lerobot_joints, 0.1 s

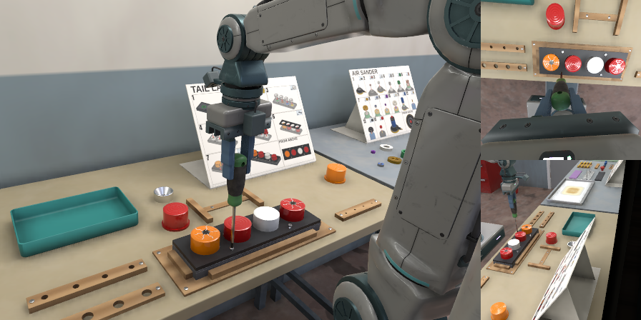R joints 17 -12 20 118 4 74 -7, 369 35 1074, 0 0 -100, 15 -99 0, 31. Torso joints 431. Base. Camera -117 388 1351, 74 -55 -40, -57 -82 6
{"j1.pos": 17.4, "j2.pos": -11.9, "j3.pos": 20.2, "j4.pos": 117.6, "j5.pos": 4.2, "j6.pos": 73.5, "j7.pos": -7.5, "grip.pos": 28, "t1.pos": 430.5, "forward.pos": 0.0, "left.pos": 0.0, "turn_left.pos": 0.0}

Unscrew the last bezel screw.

{"j1.pos": 12.8, "j2.pos": -11.3, "j3.pos": 16.3, "j4.pos": 118.0, "j5.pos": 2.9, "j6.pos": 72.9, "j7.pos": -36.3, "grip.pos": 0, "t1.pos": 430.2, "forward.pos": 0.1, "left.pos": 0.0, "turn_left.pos": 0.0}
